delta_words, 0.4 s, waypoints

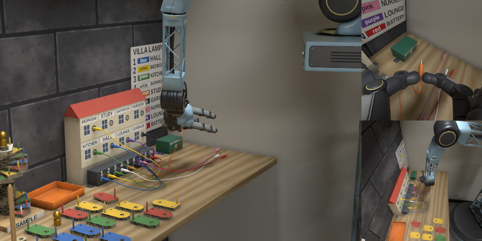R 7 560 2219, 12 58 80, 99 -12 -6, 3, tips 0 -16 159, 30 126 155, 0 10 160, -30 126 155. Base. Camera 709, 0 23 97, 100 0 0

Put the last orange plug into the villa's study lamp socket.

R left 86 up 34 near 103 tipnear 2 ccw 29 tipright 1 close 3t500517488i500500500m500473481 B500500500
